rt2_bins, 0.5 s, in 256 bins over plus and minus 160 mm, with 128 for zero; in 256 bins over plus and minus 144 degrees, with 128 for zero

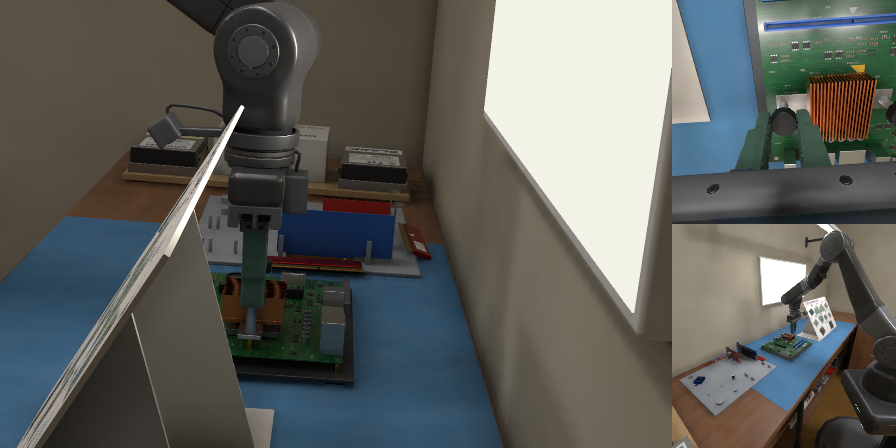R 400 -465 839, 1 0 -100, 54 84 0, 22. Base. Camera -111 -1315 1171, 56 79 -26, 83 -56 7

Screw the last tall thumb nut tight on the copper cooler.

0 128 128 128 128 128 128 169 128 128 128
